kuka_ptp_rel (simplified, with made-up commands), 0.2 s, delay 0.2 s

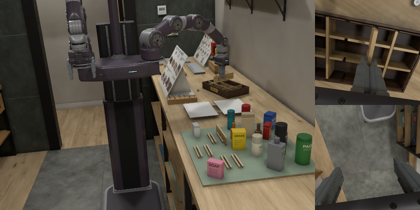R joints -5 -10 24 125 0 41 5, 304 -165 317, 0 0 -100, 0 100 0, 94. L joints 120 67 14 49 0 51 -10, -210 657 105, 0 0 -100, -94 -34 0, 5. Torso joints 857. Base. Camera 1865 36 705, -94 8 -34, 11 99 -7

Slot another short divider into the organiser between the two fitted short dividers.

R: PTP_REL {A1 -0.12, A2 -0.08, A3 -0.02, A4 0.06, A5 -0.03, A6 0.02, A7 0.14}
L: PTP_REL {A1 0.04, A2 0.31, A3 -0.18, A4 -0.32, A5 0.01, A6 0.21, A7 -0.04}
L: GRIP(0.0)
